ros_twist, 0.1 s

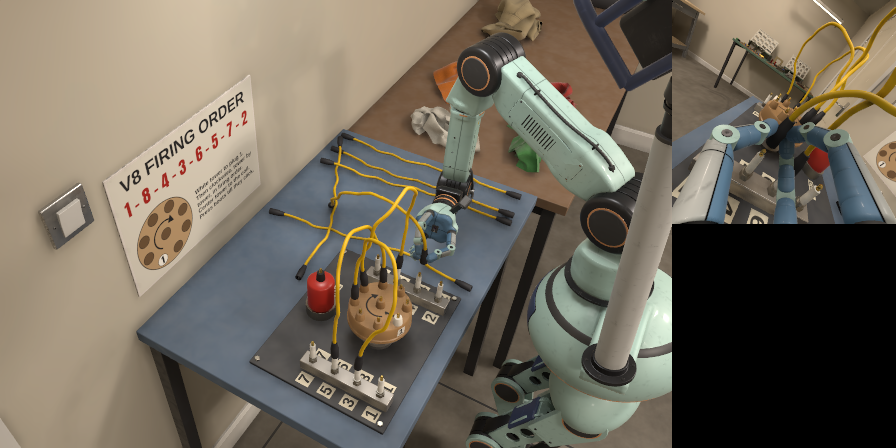R 309 121 957, -14 99 3, 99 13 8, 8, tips 0 -16 145, 5 8 141, -6 7 141. Base. Camera 5 1002 1904, 37 -63 -69, -86 -52 1

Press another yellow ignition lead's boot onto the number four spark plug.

twist: {linear: {x: 0.000, y: 0.021, z: -0.013}, angular: {x: 0.00, y: 0.00, z: 0.00}}
gripper: {position: 0.000}
thumb: {thumb_x: 0.000, thumb_y: 0.000, thumb_z: 0.000}
index: {index_x: 0.000, index_y: 0.000, index_z: 0.000}
middle: {middle_x: 0.000, middle_y: 0.000, middle_z: 0.000}
cmd_vel: {linear: {x: 0.000, y: 0.000}, angular: {z: 0.00}}
